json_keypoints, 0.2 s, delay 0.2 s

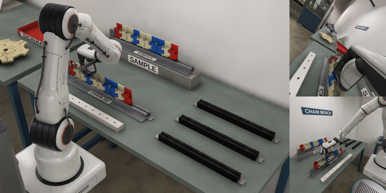R 510 352 105, 11 34 -93, 20 91 35, 0, tips 30 62 114, 25 67 177, 9 62 106, -14 57 94, -32 55 85. Base. Camera -471 -874 1097, 60 53 -60, 65 -76 -2
{"arm": {"points": [496.9, 311.5, 217.1, 507.5, 343.2, 101.4, 511.5, 361.5, 108.5], "thumb": [30.1, 62.3, 114.0], "index": [24.5, 67.2, 176.6], "middle": [8.9, 61.9, 105.7], "ring": [-14.2, 57.3, 93.6], "little": [-31.9, 55.2, 85.1]}, "base": [0.0, 0.0, 0.000]}

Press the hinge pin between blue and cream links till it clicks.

{"arm": {"points": [496.7, 312.5, 220.4, 507.2, 343.2, 104.5, 511.2, 361.5, 111.4], "thumb": [30.5, 63.1, 114.4], "index": [23.9, 68.9, 177.5], "middle": [9.0, 61.9, 105.7], "ring": [-14.3, 56.9, 94.4], "little": [-31.5, 54.9, 85.8]}, "base": [-0.1, 0.0, 0.000]}
